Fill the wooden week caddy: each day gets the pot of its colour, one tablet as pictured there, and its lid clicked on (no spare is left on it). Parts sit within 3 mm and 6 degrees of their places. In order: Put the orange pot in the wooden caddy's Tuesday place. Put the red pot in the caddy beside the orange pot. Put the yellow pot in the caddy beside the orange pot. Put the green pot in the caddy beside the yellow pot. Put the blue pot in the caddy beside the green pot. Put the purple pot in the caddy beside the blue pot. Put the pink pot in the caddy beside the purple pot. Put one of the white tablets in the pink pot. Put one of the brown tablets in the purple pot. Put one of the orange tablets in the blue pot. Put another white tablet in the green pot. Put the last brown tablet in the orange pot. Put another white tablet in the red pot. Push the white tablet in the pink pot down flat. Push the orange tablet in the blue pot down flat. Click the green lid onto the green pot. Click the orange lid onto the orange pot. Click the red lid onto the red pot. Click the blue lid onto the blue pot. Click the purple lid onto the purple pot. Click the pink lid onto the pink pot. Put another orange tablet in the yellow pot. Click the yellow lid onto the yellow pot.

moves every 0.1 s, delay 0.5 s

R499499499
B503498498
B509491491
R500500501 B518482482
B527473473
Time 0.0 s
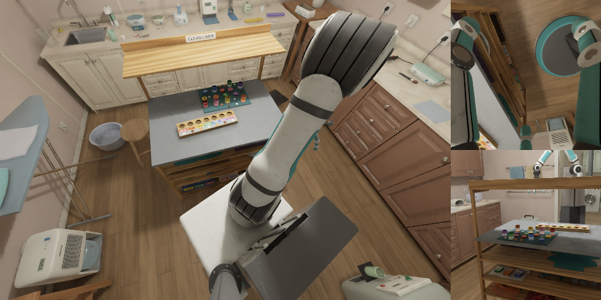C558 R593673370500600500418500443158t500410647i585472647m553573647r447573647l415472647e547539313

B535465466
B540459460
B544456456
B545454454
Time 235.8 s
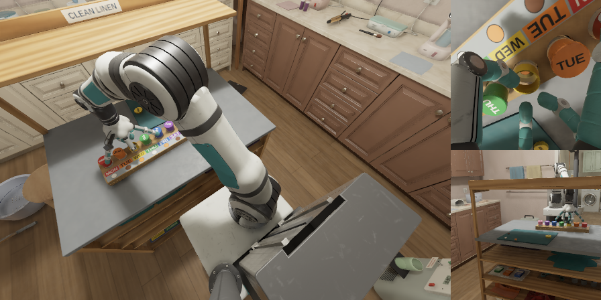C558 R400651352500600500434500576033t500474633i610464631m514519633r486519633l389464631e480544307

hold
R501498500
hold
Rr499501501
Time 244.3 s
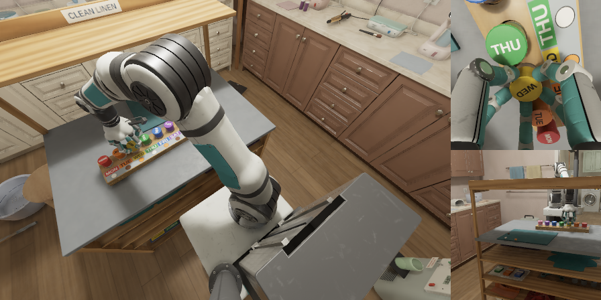C558 R400653349497600501442499418038t500473646i526492646m515522646r484522646l474492646e481543305

R501494500i502499500l498499500
R502490500t500499500m501502500r499502500
R502487499t500499500i501499500m501501500l499499500
R501486500m501501500r499501500
R501490500
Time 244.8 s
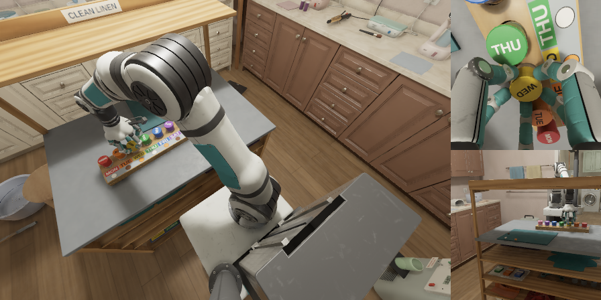C558 R400653349497600501442499418042t500470646i527491646m517524646r483524646l472491646e481543305

Rt500499500
Ri501500500
R501499500
R502497499t500498500i503499500m502502500r499502500l497499500
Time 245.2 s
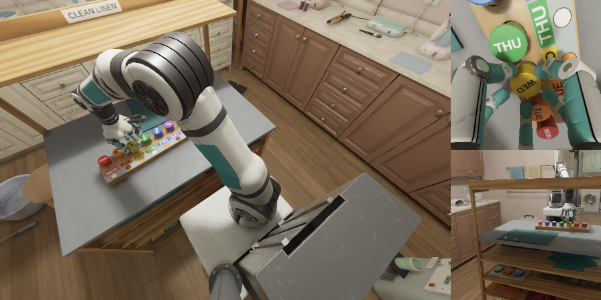C558 R400649349497600501442499418046t500469646i529491646m518525646r482526646l470490646e483542304

R510490498500503500500t500494500i506498500m504505500r496505500l494498500
R520482497499507500500t500491500i509497500m506507500r495507500l491497500
R529476497499510499500t500489500i510497500m506509500r494509500l490497500
R535475496500513499500t500489500i511496500m507509500r493509500l489497500
R538475495500514499500t500489500i511496500m507510500r493510500l489497500
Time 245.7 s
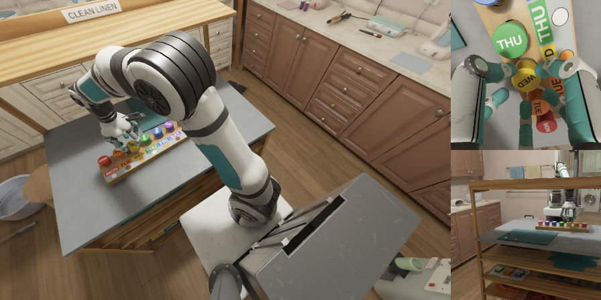C558 R400647349497600501442499418048t500468646i530490646m518526646r481526647l470490646e484541304

R540476494499514499500t500489500i511496500m507510500r493510500l489496500
R539478495499514499500t500490500i510497500m506509500r493509500l489496500
R537480495499513498500
R531483496500511498500i504499501l496499500
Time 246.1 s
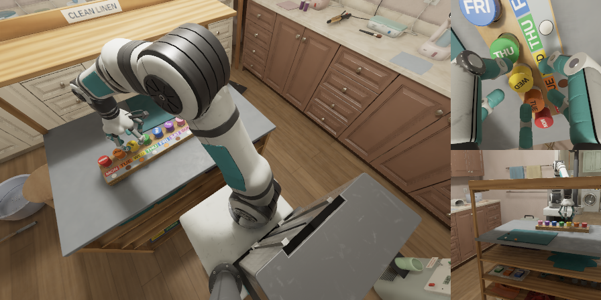C558 R409640348498600500434499425068t500457646i540487646m525534647r476534647l460487646e493536300

R524487497500509499500
R514492498
hold
R501499500
